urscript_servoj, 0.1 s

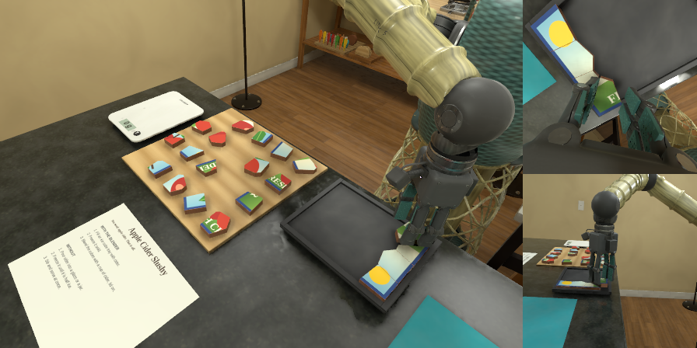R joints 125 23 60 99 -60 -73 -60, 732 -4 52, 1 0 -100, -85 -53 -1, 46. Torso joints 593. Camera 1183 5 505, -58 -46 -68, -62 78 0
servoj([2.1822, 0.4068, 1.0394, 1.7194, -1.0406, -1.2670, -1.0482])
rq_move(151)
set_torso([0.593])

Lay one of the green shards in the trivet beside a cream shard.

servoj([2.1781, 0.4051, 1.0345, 1.7235, -1.0451, -1.2575, -1.0446])
rq_move(159)
